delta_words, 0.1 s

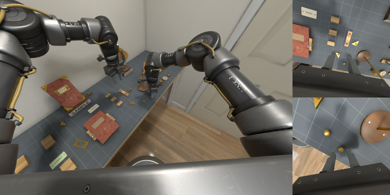R 40 567 476, 0 100 0, -20 0 98, 36. L -178 424 473, 0 100 0, 57 0 82, 36. Base. Camera 607, 0 79 62, 100 0 0

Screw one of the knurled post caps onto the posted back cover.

R left 1 down 17 L right 0 B500500500
